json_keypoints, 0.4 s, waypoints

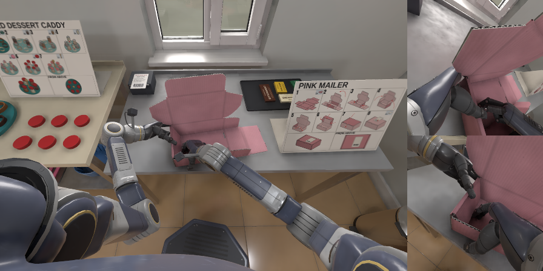R 396 135 781, -15 31 -94, 92 39 -2, 68, tips 15 5 124, 26 87 125, 8 89 124, -9 40 66, -21 39 60. L 472 198 831, -4 -92 -38, -93 -11 35, 94, tips 13 1 125, 24 -107 124, 6 -108 125, -10 -40 66, -22 -39 60. Base. Head 10 57. Camera 101 13 1428, 54 10 -83, 18 -98 0
{"right": {"points": [414.0, 98.7, 893.5, 355.5, 118.4, 781.6, 436.5, 152.5, 779.8], "thumb": [15.3, 5.1, 124.3], "index": [25.7, 86.7, 125.2], "middle": [7.7, 89.4, 124.5], "ring": [-9.4, 40.5, 65.8], "little": [-20.9, 39.0, 59.9]}, "left": {"points": [476.1, 308.5, 876.4, 418.8, 191.5, 850.2, 525.0, 203.8, 810.8], "thumb": [12.5, 1.2, 125.5], "index": [23.5, -107.3, 123.7], "middle": [6.1, -108.1, 124.9], "ring": [-9.7, -40.3, 65.9], "little": [-21.5, -39.3, 59.6]}, "base": [0.0, 0.0, 0.000], "head": [0.182, 0.986]}

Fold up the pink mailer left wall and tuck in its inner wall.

{"right": {"points": [415.7, 97.2, 886.5, 356.3, 116.6, 775.4, 435.5, 149.8, 772.0], "thumb": [14.6, 5.8, 124.4], "index": [22.1, 89.0, 125.2], "middle": [4.7, 86.1, 125.6], "ring": [-9.5, 40.5, 64.9], "little": [-20.6, 39.1, 60.1]}, "left": {"points": [477.2, 309.3, 863.3, 414.2, 196.0, 832.6, 524.5, 203.4, 797.7], "thumb": [0.5, 9.0, 121.3], "index": [23.8, -104.7, 125.0], "middle": [6.0, -105.8, 125.6], "ring": [-9.8, -40.6, 65.2], "little": [-21.3, -39.3, 59.3]}, "base": [-0.1, 0.1, 0.000]}
